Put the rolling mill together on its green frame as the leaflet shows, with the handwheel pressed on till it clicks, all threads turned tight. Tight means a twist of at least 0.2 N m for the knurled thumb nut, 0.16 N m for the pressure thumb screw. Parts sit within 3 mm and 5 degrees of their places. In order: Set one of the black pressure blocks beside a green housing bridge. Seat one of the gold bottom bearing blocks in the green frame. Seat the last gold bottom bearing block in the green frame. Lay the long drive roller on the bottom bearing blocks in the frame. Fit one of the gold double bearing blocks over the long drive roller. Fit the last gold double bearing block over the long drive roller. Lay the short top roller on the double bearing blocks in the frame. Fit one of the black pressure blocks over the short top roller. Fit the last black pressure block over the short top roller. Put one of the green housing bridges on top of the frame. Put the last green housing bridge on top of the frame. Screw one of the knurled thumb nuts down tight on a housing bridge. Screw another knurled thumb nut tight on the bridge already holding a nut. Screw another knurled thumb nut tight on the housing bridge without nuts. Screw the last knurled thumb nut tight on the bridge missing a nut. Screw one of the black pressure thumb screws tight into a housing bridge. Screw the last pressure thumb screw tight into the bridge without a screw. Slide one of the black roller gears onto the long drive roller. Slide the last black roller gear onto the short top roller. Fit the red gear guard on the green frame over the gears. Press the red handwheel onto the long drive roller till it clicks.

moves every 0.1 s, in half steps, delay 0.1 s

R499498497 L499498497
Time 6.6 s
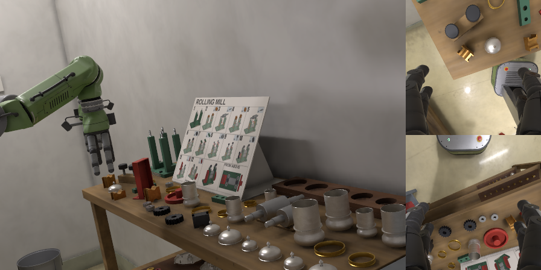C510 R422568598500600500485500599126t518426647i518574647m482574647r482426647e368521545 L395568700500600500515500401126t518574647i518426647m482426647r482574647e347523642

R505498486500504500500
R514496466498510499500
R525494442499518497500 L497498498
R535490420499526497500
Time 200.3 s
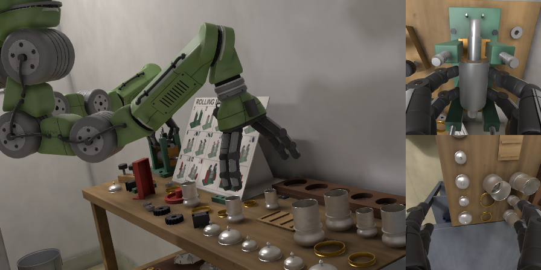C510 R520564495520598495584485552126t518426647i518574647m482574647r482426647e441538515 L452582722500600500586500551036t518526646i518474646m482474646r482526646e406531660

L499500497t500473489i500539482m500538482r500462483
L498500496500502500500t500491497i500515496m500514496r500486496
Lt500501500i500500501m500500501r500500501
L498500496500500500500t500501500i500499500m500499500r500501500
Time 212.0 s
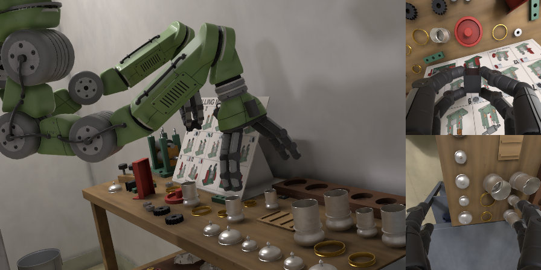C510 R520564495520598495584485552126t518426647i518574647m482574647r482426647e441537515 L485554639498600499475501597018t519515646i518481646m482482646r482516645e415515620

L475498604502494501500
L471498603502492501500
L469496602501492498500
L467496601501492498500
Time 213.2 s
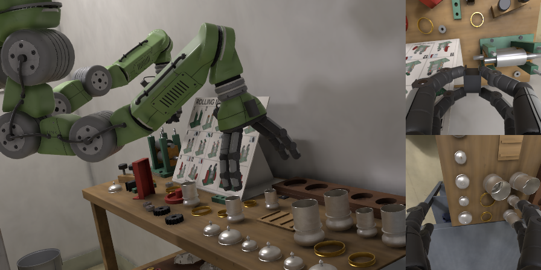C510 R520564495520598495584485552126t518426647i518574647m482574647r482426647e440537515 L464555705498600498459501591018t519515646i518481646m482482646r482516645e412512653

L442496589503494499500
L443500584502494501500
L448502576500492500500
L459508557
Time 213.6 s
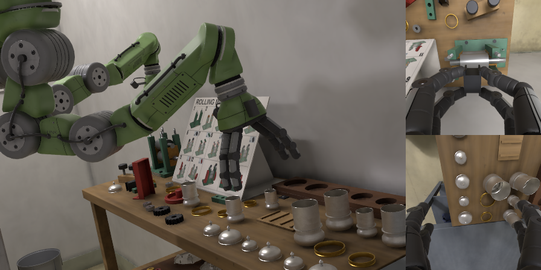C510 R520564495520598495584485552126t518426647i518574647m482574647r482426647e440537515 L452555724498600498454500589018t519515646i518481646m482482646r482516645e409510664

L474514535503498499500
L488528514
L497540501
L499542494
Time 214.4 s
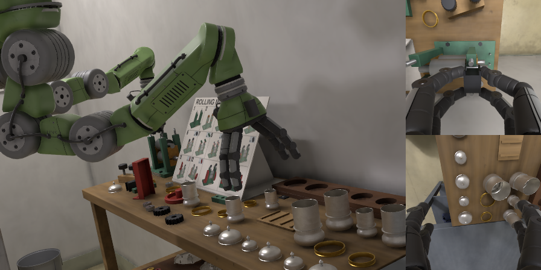C510 R520564495520598495584485552126t518426647i518574647m482574647r482426647e440537515 L446566734498600499452500588018t519515646i518481646m482482646r482516645e406515670

hold
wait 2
L499496494
hold
hold
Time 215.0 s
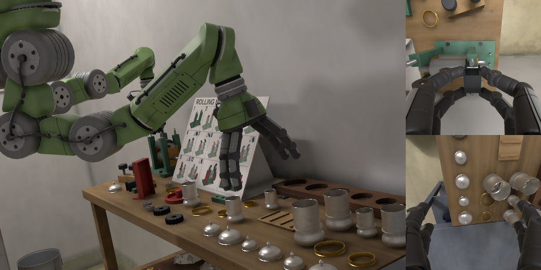C510 R520564495520598495584485552126t518426647i518574647m482574647r482426647e440537515 L446566733498600499452500588018t519515646i518481646m482482646r482516645e406515669

hold
L497504498501498498500
L497510498
L498512496
L498508496t499466479r500457472
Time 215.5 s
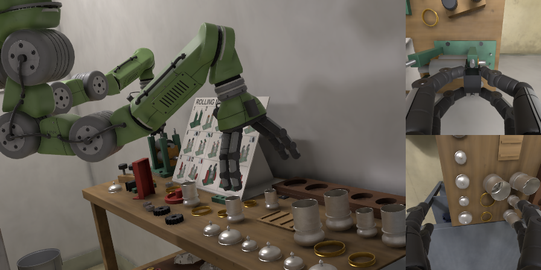C510 R520564495520598495584485552126t518426647i518574647m482574647r482426647e440537515 L446568733499600499451500587018t519515646i518481646m482482646r482516645e406517669

L498504496
hold
hold
hold
L498514499
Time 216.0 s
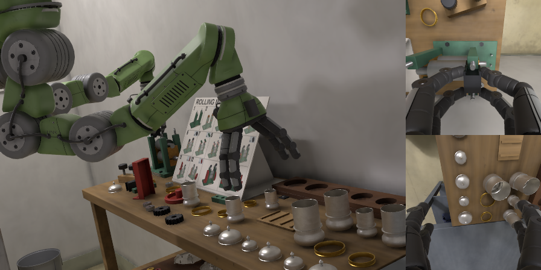C510 R520564495520598495584485552126t518426647i518574647m482574647r482426647e440537515 L445569733499600499451500587018t518515646i518481645m482482646r482516645e405518669

L498532499
L498532499
L498528496t501465478i500545470m500546469
L498528496
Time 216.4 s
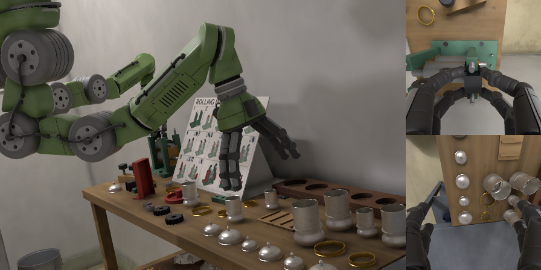C510 R520564495520598495584485552126t518426647i518574647m482574647r482426647e440537515 L446572733499600500451500587018t518516646i518482644m482483645r482517646e406519669

Lt500465479i500544472m500544471r500454468
hold
hold
L497516498
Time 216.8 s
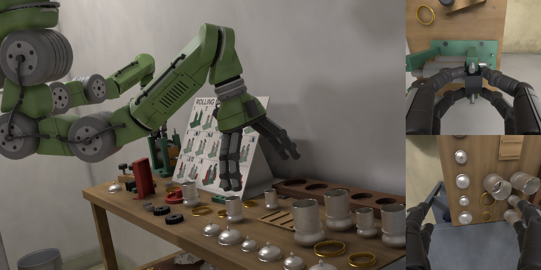C510 R520564494520598495584485552126t518426647i518574647m482574647r482426647e441537515 L446572733499600500451500587018t518516646i518482644m482483644r482517646e406519669

L497506498
L498496499
L497488498
L497488498
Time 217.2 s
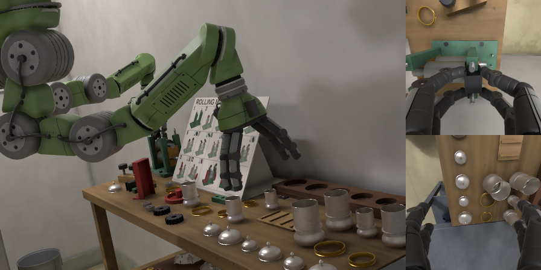C510 R520564495520598495584486552126t518426647i518574647m482574647r482426647e441537515 L446572733499600499451500587018t518516646i518482645m482483645r482517646e406519669

L497490498
L497492498i500545470m500545469
hold
hold
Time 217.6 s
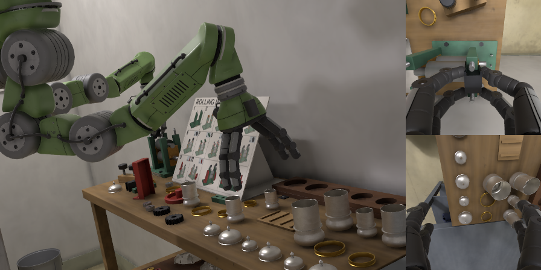C510 R520564495520598495584485552126t518426647i518574647m482574647r482426647e440537515 L445570733499600499451500587018t518516646i518482645m482483645r482517646e406518669

hold
hold
L497498501
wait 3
L497500498506500502500
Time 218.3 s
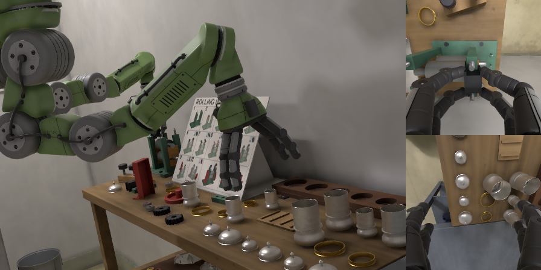C510 R520564495520598495584485552126t518426647i518574647m482574647r482426647e440537515 L446570733499600499451500587018t518516646i518482645m482483645r482517646e406518669

L497504498512500503500
L497508498
L496512499
L497514501
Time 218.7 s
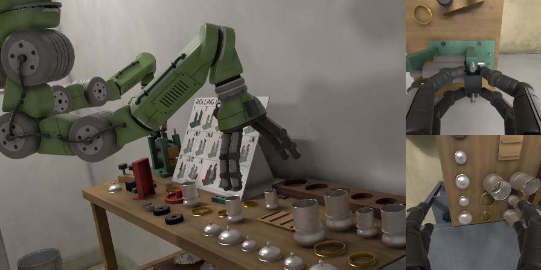C510 R520564495520598495584485552126t518426647i518574647m482574647r482426647e440537515 L446572733497600504452495587018t518516646i518482645m482483645r482517646e406522667

L496514499
L496512499
L497512498
L497508498
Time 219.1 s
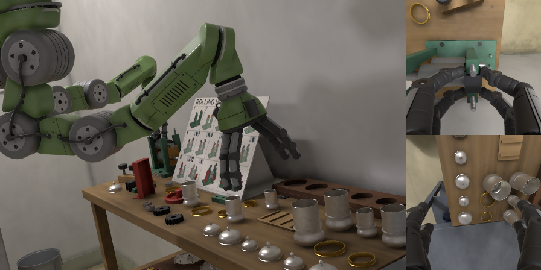C510 R520564495520598495584485552126t518426647i518574647m482574647r482426647e441537515 L446575733497600504452495587018t518516646i518482645m482483645r482517646e405523666

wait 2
Lt500481492i500526488m500526488r500474488
Lt500499500i500501500m500501500r500499500
Lt500501500i500499500m500499500r500501500
Lt500501500i500499500m500499500r500501500
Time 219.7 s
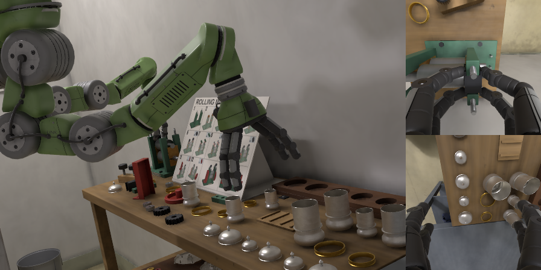C510 R520564495520598495584485552126t518426647i518574647m482574647r482426647e441537515 L446575733497600504451495587021t518517647i518480645m482481645r482519647e405524666

Lt500501499i500499500m500499500r500501499
L498500499t500502499i500498500m500498500r500502499
L498480499t500506500i500495501m500495501r500505500
L497458498i500493501m500493501
Re502498501 L497440498i500495501m500495501e504476505
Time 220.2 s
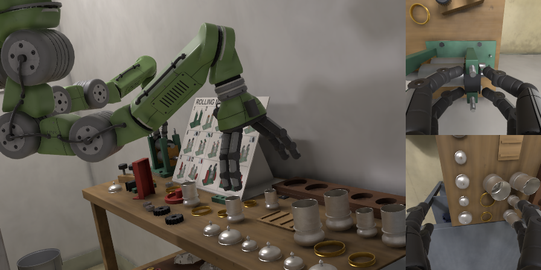C510 R520564495520598495584485552126t518426647i518574647m482574647r482426647e441537515 L445573733497600504451495587030t518522646i518476646m482478646r482523646e405523666

L492438494t500503501i500498501r500503501e502476504
L480452486t500502500i500501500r500502500
L466472479i500501500
L444492465
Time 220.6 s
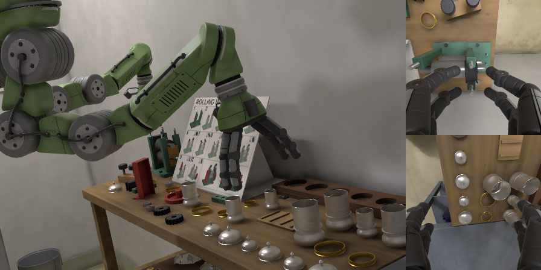C510 R520564495520598495584486552126t518426647i518574647m482574647r482426647e440537515 L443562732497600505451495587037t518526647i518473646m482474646r482526647e405519666

L431502453
L424518441497498501500
L424528434
L427538429496500499500
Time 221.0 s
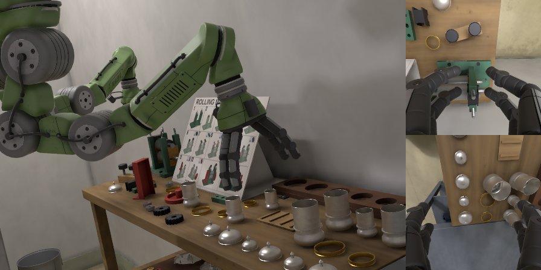C510 R520564495520598495584486552126t518426647i518574647m482574647r482426647e440537515 L428564721498600505451495587037t518526646i518474646m482474646r482526646e395526657

L433544428
L435546429494498501500
L435546429493498500500
Re500502500 L438548431e456516426
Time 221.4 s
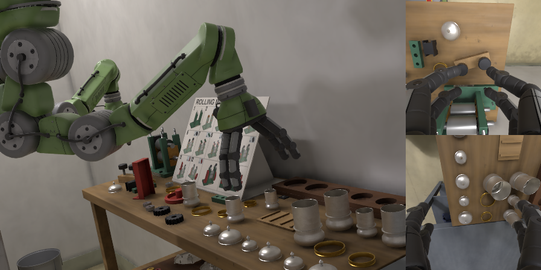C510 R520564495520598495584486552126t518426647i518574647m482574647r482426647e440537515 L414573706499600504450496587037t518526646i518474646m482474646r482526646e384535641

L445546436496498499500e460520431
L460540449496498499500e473524450
Re503502499 L480534465e486524471
L508524488
